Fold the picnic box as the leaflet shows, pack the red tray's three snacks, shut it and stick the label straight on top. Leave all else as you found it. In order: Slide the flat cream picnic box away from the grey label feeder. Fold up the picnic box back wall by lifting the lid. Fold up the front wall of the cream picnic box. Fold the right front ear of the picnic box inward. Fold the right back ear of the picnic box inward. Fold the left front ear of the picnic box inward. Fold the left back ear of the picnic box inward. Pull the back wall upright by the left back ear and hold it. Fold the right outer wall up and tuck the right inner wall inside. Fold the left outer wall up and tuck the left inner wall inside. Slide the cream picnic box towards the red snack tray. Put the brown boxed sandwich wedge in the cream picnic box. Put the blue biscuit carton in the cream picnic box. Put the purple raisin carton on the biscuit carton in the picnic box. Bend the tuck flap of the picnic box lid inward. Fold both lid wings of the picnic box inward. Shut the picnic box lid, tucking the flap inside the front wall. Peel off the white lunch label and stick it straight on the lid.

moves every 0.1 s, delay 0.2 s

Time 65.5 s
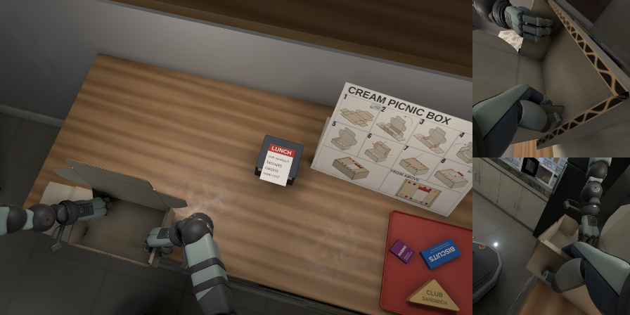C568 R452761288485594469404493527007t514535600i517553603m503557602r489562602e499692239 L408767319495595531401501483000t512468604i517459604m503459603r490459601e355662280

R495499503t504529481i500481492r500496499
R495499503r500496500
R495498503t505530480
R496497503t505531480i503483493m500493497
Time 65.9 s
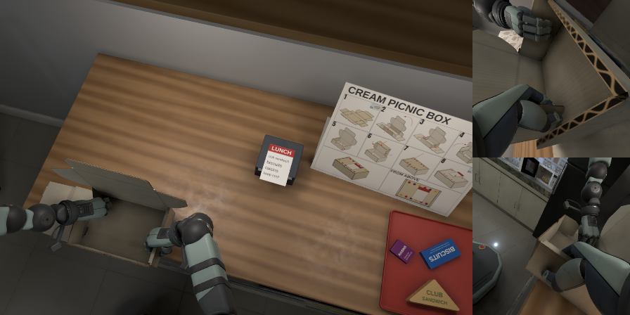C568 R452761288484594469404493527003t514535601i514550603m504551603r489555600e499692240 L408767319496595531401501483000t512468604i517459604m503459603r490459601e355662280

R496496503r501497500
hold
R496496503
Ri497483492r500497499
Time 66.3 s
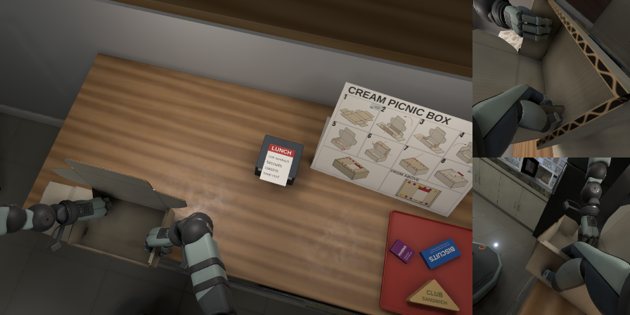C568 R452760288484594469404493527003t514535601i518551604m504551604r490552601e499692239 L408767319496595531401501483000t512468604i517460604m503459603r490459601e355662280

R496497502 L494518500
hold
hold
hold
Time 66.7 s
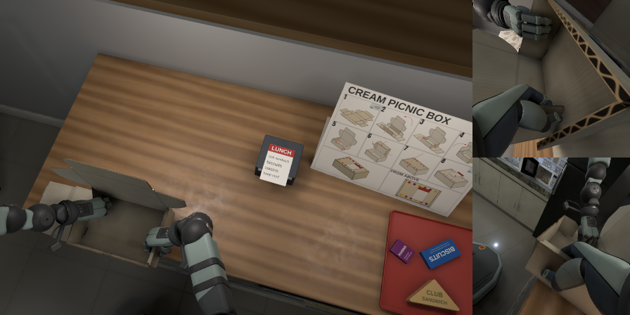C568 R452760288484594469404493527003t514535601i516551604m504551604r490551601e500691239 L408767319496595531401501483000t512468604i517460604m503459603r490459601e355662280

R496503504t503524486i501486494m500494497r500498500
R496509503t502519490i502489496m500495498r500499500
R496512503t501516492i502492497m500497498
R496517503t500514494i501494498m500498499
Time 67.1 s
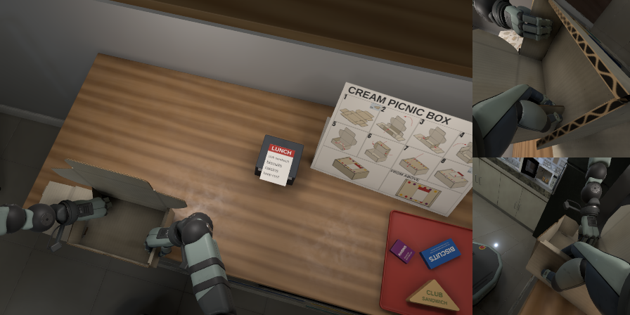C568 R451761288484594469404492526003t514535601i516550604m504551603r490551601e499692240 L408767319496595531401501483000t512468604i517459604m503459603r490459601e355662280

R497520502t500512495i499492497
R497520501t499512496i499494498m500499500
R498522500t499512495
R498523500t498512496i500496499
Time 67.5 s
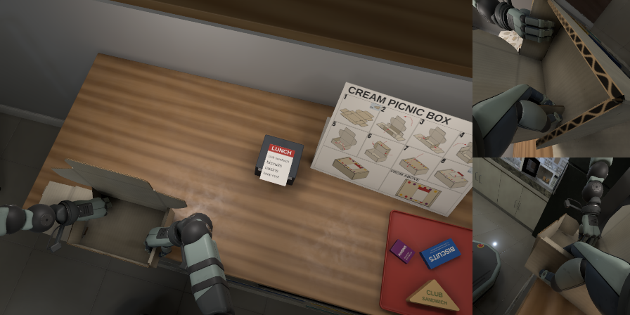C568 R451763289484594471404492526004t517532602i517549603m504550603r490550601e498693240 L408767319496595532401501483000t512468604i517459604m503459603r490459601e355662280

R499523499t498512496
Rt497512496i500497499
hold
R499522498t497512496i500498499
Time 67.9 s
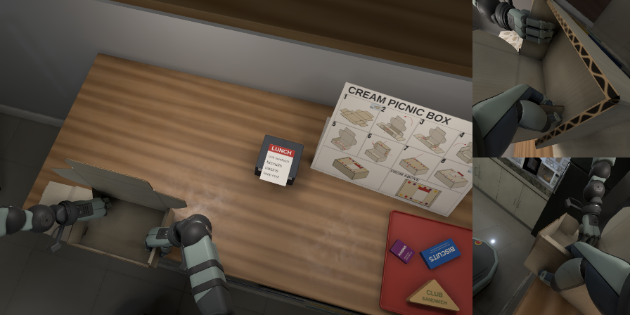C568 R451763290485595474404491525006t518530603i517548603m504549603r490550601e499693240 L408767319496595532401501483000t512468604i517459604m503459603r490458601e356662280

Rm500501501
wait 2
R500522496
R501522495
R502522495e495515504
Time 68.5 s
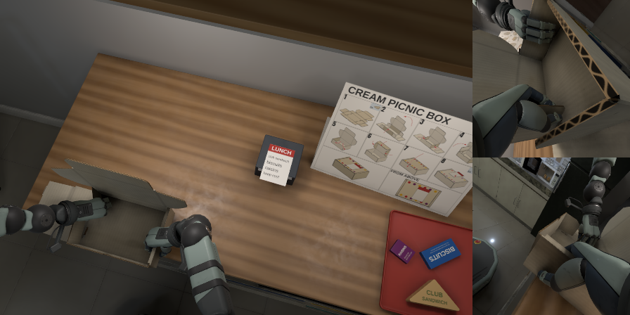C568 R451763290485596475404492525007t518530603i518548603m504550604r490550601e499693240 L408767319496595532401501483000t512468604i517459604m503459603r490458601e356662280

hold
hold
hold
hold
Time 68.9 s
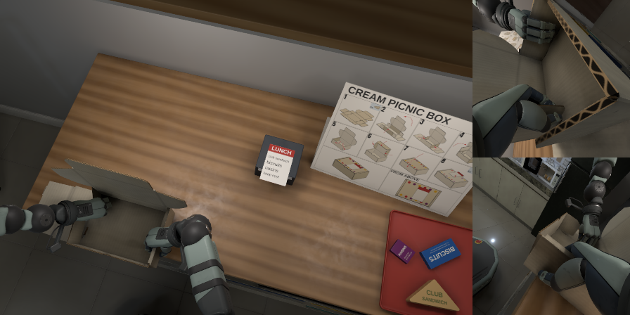C568 R451763290485596475403492525006t517530603i518549603m504550604r490550601e499694240 L408767319496595532401502483000t512468604i517459604m503459603r490458601e356662280

R500511499
R499501501t498509497
R498499502t500503499i500499500
R498498502t501499500i500500499
Ri500501500m500501500r500501500
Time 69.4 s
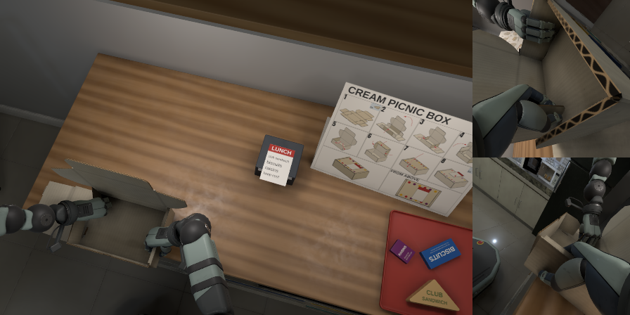C568 R451763289486595471404493526006t516530603i518549603m504550604r490550601e498693240 L408767319496595531401501483000t512468604i517459604m503459603r490459601e355662280

R499499502t501499500m500502500r500502500
R499499502i500501500m500502500
R499497501t501498500i500502500m500503500r500504500
R499489501t499492500i500508500m500507500r500508500
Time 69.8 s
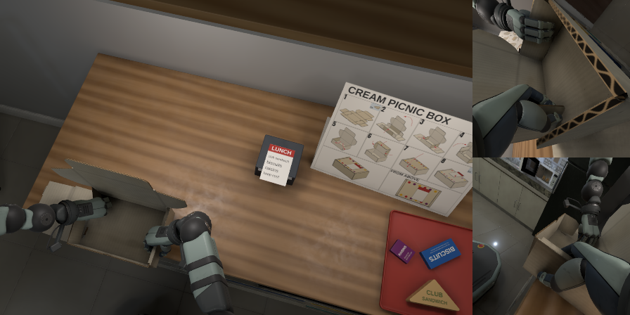C568 R451762290484594469404493526011t517528604i518551604m504552604r490552601e498693241 L408767319496595531401501483000t512468604i517459604m503459603r490459601e355662280

R500479501t498486500i500513501m500510501r500511501 L495516500
R501467501t497489501i500514501m500509501 L497508499
R501458501t497498501i500504501m500503501r500501501 L499499498t505468483i499517491m501507497
R497459503502503498500t498499500i500501500m500503500r500501500 L500498497t501489496i500506497m501503499r500501500
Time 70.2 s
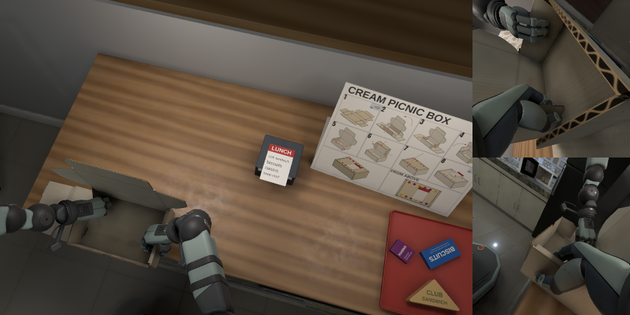C568 R451757290484594469404492526025t516521604i518559604m504559604r490559602e499690240 L408767319496595531401501483000t512468604i517459604m503459603r490459601e355662280

R490467504505506496500i500498500m500501500e504487494 L500498497t500501500i500501500m500500499r500500499
R484481508508509495500t499498500i500499500e502498497 L495497497i500500499m500500499r500500499
R479494513509511493500t499499500i500498500m500499500 L491497498t500500499m500499499r500499500
R477500515510512493500i500499500 L494497499t500499500i500499500m500499500r500499500
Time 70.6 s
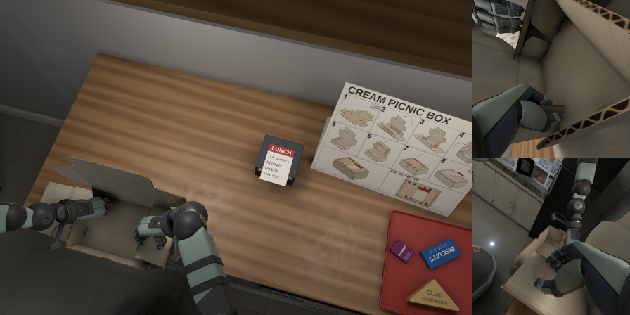C568 R449740292486595473405494531035t513517604i518564605m503564605r490563602e501681237 L408766318494595530401499483000t513469604i518458605m503458604r490458601e356660279

R477503516510512493500t500501500i500499500r500499500 L497494500t500501499i500497500m500498500r500499500e495499499
R477508516510513493500t500503500i500499500 L499478499t501504500i500492501m499493501r500492500
R478515514510512493500t500508499i500496500m500498500 L499462497t501502500i500495501m500495501r500495499
R484529509508508495500t500502500i500499500m500499500 L498454495500499498500t501504500i500493501m500493501r501492500
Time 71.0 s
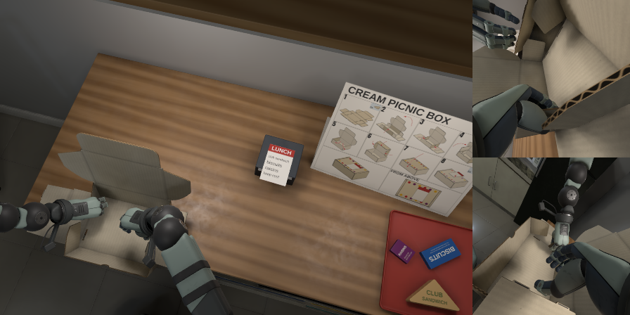C568 R440739299493599489411499546035t513515604i518563605m503563605r490564602e501682237 L405764318494595530401499483002t512472604i517457604m503456603r489455602e353658278

R491543504504504498500t500498500 L494455494498498496500t500501501r500496500
R497549501502502500500i500502500e497531505 L487466493495497489500t500504500i500493500m500493501r500494501
R499547500e497530504 L480479493492495482500t500501500i500496500m500497500r500499500
R499538500e496523503 L476489493491493478500t500504500i500494500m501495500r500496500
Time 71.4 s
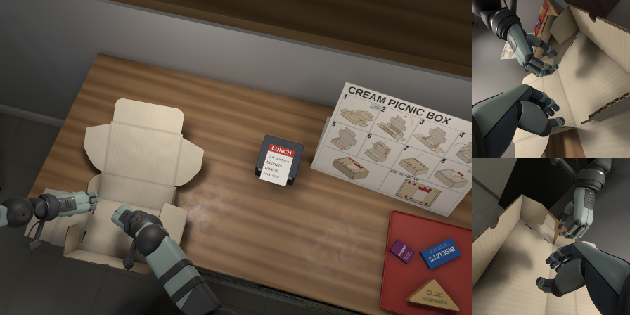C568 R433751304499600499418500557030t513519604i518561605m504562605r490563602e497687241 L404746317497596528402502482013t513475604i517450605m503449604r490447602e347646269

R498524499e496516503 L474495492490493477500t500501500i500498500m501499500r500499500
R500511499 L475497491490493477500t500505500i500495500m500495500r500495500
L476498491491494478500t500502500i500498500m500498500r500498500
R502511498499500500500t500505500i500498500m500499500 L477500493491494479500t500505500i500495500m500495500r500495500
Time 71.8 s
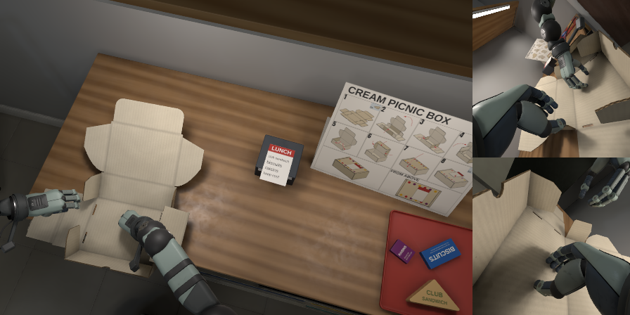C568 R433766305499600501418498558036t513514604i518562605m504562605r490563602e496696242 L395739313524596516409528471022t513478604i517444605m503444605r489443602e324651266

Rt501511499i500495499m500497499 L480500494491494480500t500507500i500493500m500493500r500493500
Rt501516498i500492499m500496499 L487500496494496487500t500508500i500492500m500492500r500492500
Rt501517497
Lt500503500
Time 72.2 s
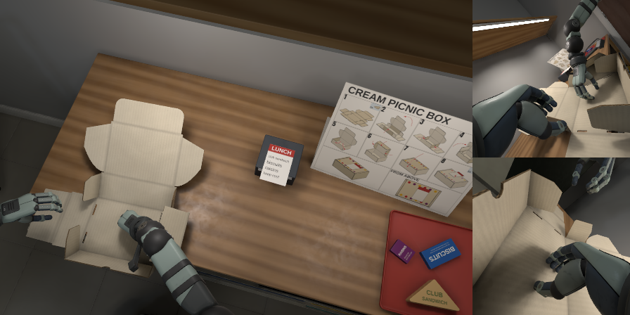C568 R433766305499600501419499558036t513513604i518562605m504561605r490563602e496696242 L386738309553585508425551457031t513483604i517439605m503439605r489438602e305665262

R501511498t501512498i500499500m500501500 L501500501500500500500
Rt500508500i500502501 L500500501
Rt500504500i500503501m500502501
Rt500501501i500505501m500502501
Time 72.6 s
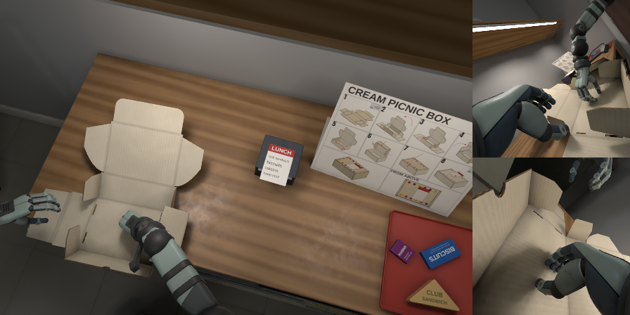C568 R433766305500600500419500558026t513519603i518556604m504558604r490563602e496696242 L385737309556582507428553455042t512488604i517433605m503433605r489433602e303667261

Rt500500501
Rt500499501i500506501m500502501 L500501501
hold
Rt500498501 L500501501
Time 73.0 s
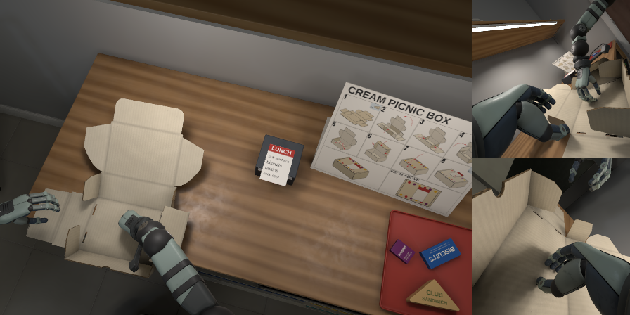C568 R433766305500600501419499558025t513520603i518556604m504560604r490563602e496696242 L385737309556582507428553455042t512488604i517433605m503433605r489433602e303667261

Ri500504501
hold
hold
Rt500498501 L508499512500509508500t500498500i500501500r500501500
L516498523501518515500t500493500i500503500m500501500r500502500
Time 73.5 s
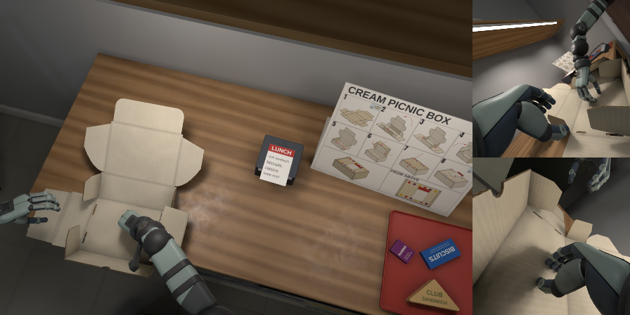C568 R433766305499600501419499558027t513519604i518558605m504560605r490563602e496696242 L385738309556582507428553455042t512488604i517433605m503433605r489433602e303667261

Rm500502500 L521499526501520517500t500498500i500501500r500501500
L522498526501521517500r500503500
L520498525501521518500t500496500i500503500m500501500
L520498525502520518500t500499500i500501500r500501500
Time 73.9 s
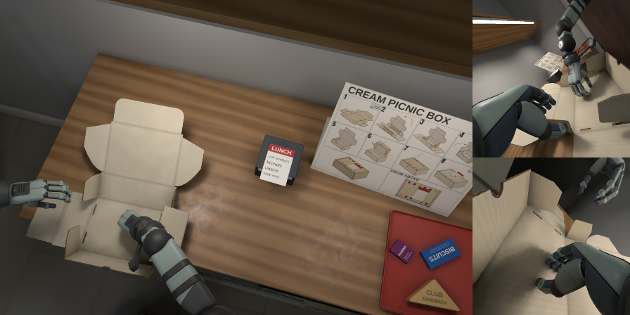C568 R433766305499600501418499558028t513519604i518559605m504561605r490563602e496696242 L391738318538592496410537476038t512484604i517435605m503434605r489434602e316662269

L520499525502520517500t500498500i500503500m500504500r500502500
L519503524501520516500t500497500m500501500r500504500
L515513518501516513500t500499500i500501500r500501500
L511523512501511509500t500497500i500504500m500502500r500503500
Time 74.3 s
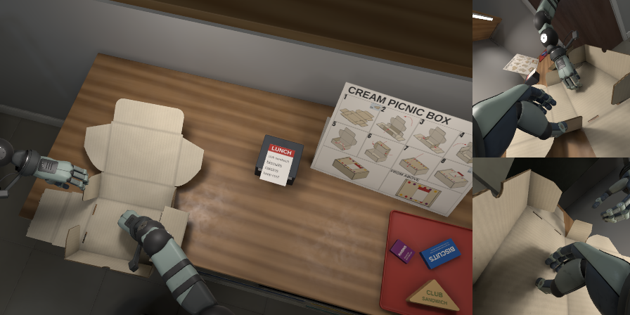C568 R433766305499600501418499558029t513519604i518559605m504562605r490563602e496696242 L399738330507599490401508512033t513483604i517437605m503436605r489437602e344666281

L505526506501505504500t500497500i500505500m500504500r500504500
L501524502t500496500m500506500
L501519500t500496500i500505500r500505500
L502515500t500496500i500504500m500504500r500504500
